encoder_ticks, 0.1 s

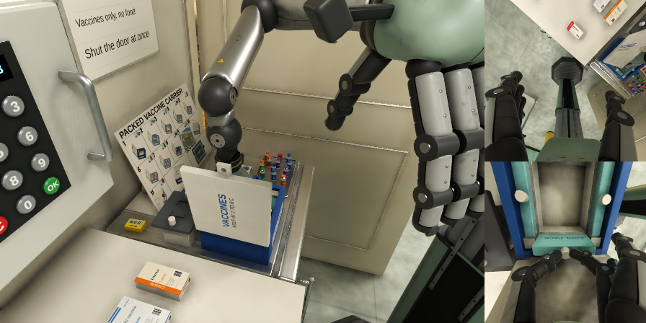R joints 87 51 -114 106 -65 -3 -8, 446 -275 139, -8 6 -99, -87 48 10, 10, tips 0 -14 144, 23 78 145, 0 13 146, -23 78 145. L joints 133 23 -96 115 -84 41 -88, 406 61 526, 0 0 -100, 0 -100 0, 126, tips 0 76 145, 23 -74 147, 0 -74 147, -23 -74 147. Torso joints 934. Base. Camera 595 230 665, -26 -78 -57, -95 31 1
3035,2634,752,3253,1307,2010,1957,10,0,-14,144,23,78,145,0,13,146,-23,78,145,3560,2311,960,3351,1095,2509,1043,126,0,76,145,23,-74,147,0,-74,147,-23,-74,147,934,0,0,2048

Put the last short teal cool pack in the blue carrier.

3012,2625,743,3234,1332,1998,1945,0,0,-2,139,23,79,145,0,-8,136,-23,77,145,3561,2311,960,3350,1094,2510,1042,126,0,76,145,23,-74,147,0,-74,147,-23,-74,147,933,0,0,2048
